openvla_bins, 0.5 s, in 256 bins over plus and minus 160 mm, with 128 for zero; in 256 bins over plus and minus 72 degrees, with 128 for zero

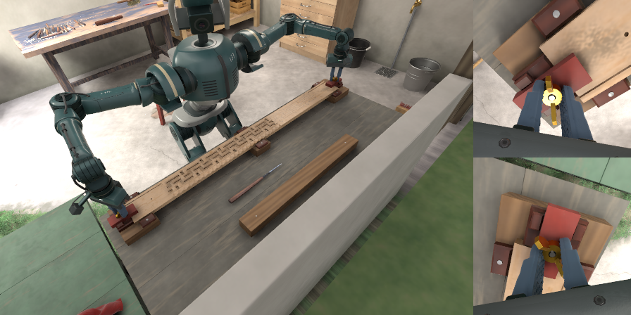R -376 176 823, 6 69 73, -94 -21 28, 20. L 500 -404 1302, 5 69 73, -98 -9 16, 20. Base. Camera 1576, -6 -69 -73

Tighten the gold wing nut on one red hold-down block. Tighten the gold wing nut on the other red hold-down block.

128 128 128 134 200 205 3 128 128 128 133 202 205 1 128 128 128
